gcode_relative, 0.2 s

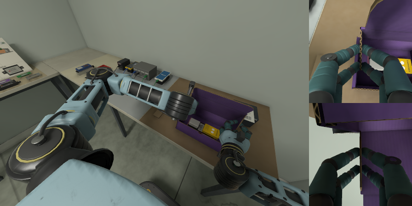R 505 -106 129, 98 -6 -19, 7 100 4, 0, tips 19 -6 130, 19 7 130, -19 7 131, -19 -6 130. L 490 103 153, 76 2 -65, 5 -100 3, 0, tips 19 7 131, 19 -6 131, -19 -6 131, -19 7 130. Base. Camera 119 45 511, 58 39 -72, 56 -83 0

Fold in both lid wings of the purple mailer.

T1 G91 G1 X-3.0 Y-1.0 Z-5.3 A-0.9 B-3.2 C1.3 S0.0
T2 G91 G1 X-2.8 Y1.1 Z-4.6 A0.7 B-2.4 C-0.9 S0.0
